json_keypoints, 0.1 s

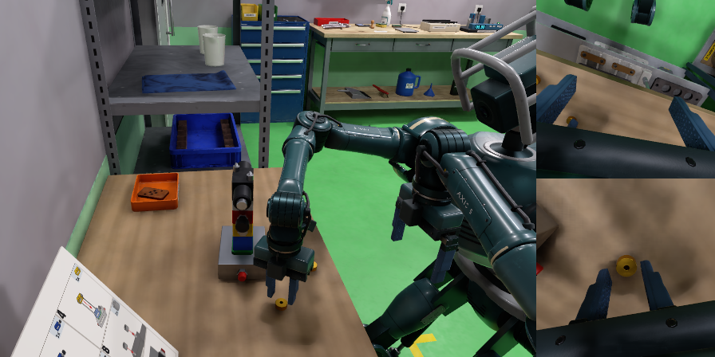R 502 -18 39, 0 0 -100, -74 67 0, 36. L 290 94 188, 0 0 -100, 0 100 0, 110. Base. Camera 734 556 646, -28 -83 -48, -95 30 3
{"right": {"points": [502.9, -18.0, 159.1, 523.0, -36.6, 39.0, 481.8, 0.8, 39.2]}, "left": {"points": [289.7, 94.1, 307.6, 289.7, 159.1, 187.6, 289.6, 29.1, 187.6]}, "base": [0.0, 0.0, 0.000]}

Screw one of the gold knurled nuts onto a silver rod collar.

{"right": {"points": [502.7, -18.1, 142.1, 523.0, -36.6, 22.0, 481.8, 0.8, 22.2]}, "left": {"points": [289.6, 94.2, 307.6, 289.6, 159.1, 187.6, 289.6, 29.1, 187.6]}}
